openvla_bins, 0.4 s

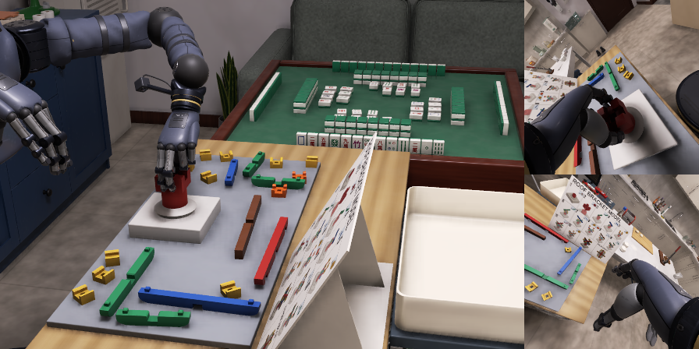R -336 -25 1085, 2 91 41, 96 9 -26, 96, tips 15 -12 123, 21 106 124, 4 106 125, -13 107 122, -28 104 102. L -179 8 1525, 1 93 37, 21 -36 91, 53, tips 15 -12 124, 24 -81 126, 6 -81 125, -10 -43 56, -22 -41 51. Camera 743, -2 -91 -41

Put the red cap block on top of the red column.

128 128 128 128 128 128 255 128 128 128 128 128 128 128 128 128 128 128 128 128 128 128 127 113 122 128 128 128 172 128 133 128 128 124 128 128 123 128 128 129 131 128 129 129
